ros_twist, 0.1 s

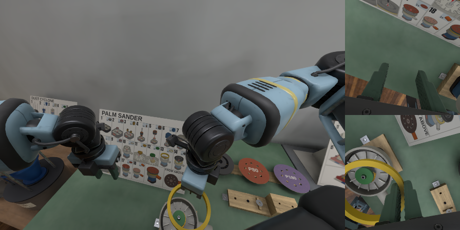R 306 -131 194, 1 -2 -100, 73 -69 2, 7. L 419 122 180, 0 0 -100, -32 -95 0, 44. Base. Head -16 36. Camera 168 -24 566, 77 -22 -59, -28 -96 0

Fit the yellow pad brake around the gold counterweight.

right_twist: {linear: {x: -0.017, y: 0.070, z: -0.120}, angular: {x: 0.02, y: -0.03, z: 0.09}}
right_gripper: {position: 0.000}
left_twist: {linear: {x: 0.000, y: 0.000, z: 0.000}, angular: {x: 0.00, y: 0.00, z: 0.00}}
left_gripper: {position: 0.044}
cmd_vel: {linear: {x: 0.000, y: 0.000}, angular: {z: 0.00}}
head: {pan: 0.00, tilt: 0.00}
